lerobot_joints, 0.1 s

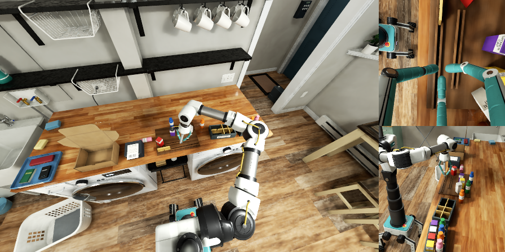R joints 110 35 -101 93 -72 81 -101, 525 -48 1132, 4 14 -99, 92 -39 -2, 14, tips 0 -13 200, 12 7 200, -12 7 200. Torso joints 419. Camera 58 -21 1935, 59 -10 -80, -18 -98 0
{"j1.pos": 110.2, "j2.pos": 35.1, "j3.pos": -101.5, "j4.pos": 92.6, "j5.pos": -71.8, "j6.pos": 81.5, "j7.pos": -101.2, "grip.pos": 8, "thumb_x.pos": 0.0, "thumb_y.pos": -13.4, "thumb_z.pos": 199.9, "index_x.pos": 11.8, "index_y.pos": 7.0, "index_z.pos": 199.9, "middle_x.pos": -11.8, "middle_y.pos": 6.8, "middle_z.pos": 200.0, "t1.pos": 418.8}

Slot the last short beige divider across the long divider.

{"j1.pos": 107.6, "j2.pos": 28.3, "j3.pos": -98.5, "j4.pos": 89.4, "j5.pos": -70.5, "j6.pos": 80.7, "j7.pos": -110.7, "grip.pos": 8, "thumb_x.pos": 0.0, "thumb_y.pos": -13.5, "thumb_z.pos": 199.9, "index_x.pos": 11.6, "index_y.pos": 7.7, "index_z.pos": 200.2, "middle_x.pos": -12.1, "middle_y.pos": 7.3, "middle_z.pos": 200.1, "t1.pos": 418.8}
